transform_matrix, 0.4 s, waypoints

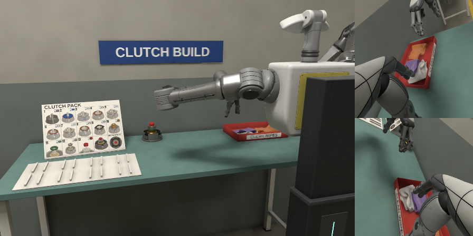R 498 -178 203, 0 0 -100, 59 80 0, 104, tips 9 -10 133, 26 112 135, 7 113 136, -11 43 71. L 483 120 203, 0 0 -100, -62 79 0, 104, tips 9 10 133, 25 -109 136, 7 -113 135, -11 -43 71. Base. Camera -910 776 564, 94 -23 -25, -23 -97 0
right matrix: -0.804 0.595 0.002 0.498 0.595 0.804 0.002 -0.178 -0.001 0.003 -1.000 0.203; gripper: 0.104; thumb: 0.009 -0.010 0.133; index: 0.026 0.112 0.135; middle: 0.007 0.113 0.136; ring: -0.011 0.043 0.071
left matrix: -0.786 -0.618 0.001 0.483 -0.618 0.786 -0.003 0.120 0.001 -0.003 -1.000 0.203; gripper: 0.104; thumb: 0.009 0.010 0.133; index: 0.025 -0.109 0.136; middle: 0.007 -0.113 0.135; ring: -0.011 -0.043 0.071
base: 0.000 0.000 0.000

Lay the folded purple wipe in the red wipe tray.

right matrix: -0.801 0.598 0.000 0.495 0.598 0.801 0.002 -0.179 0.001 0.001 -1.000 0.203; ring: -0.011 0.044 0.072
left matrix: -0.786 -0.618 0.002 0.483 -0.618 0.786 -0.001 0.120 0.000 -0.002 -1.000 0.203; index: 0.025 -0.113 0.135; ring: -0.011 -0.044 0.071
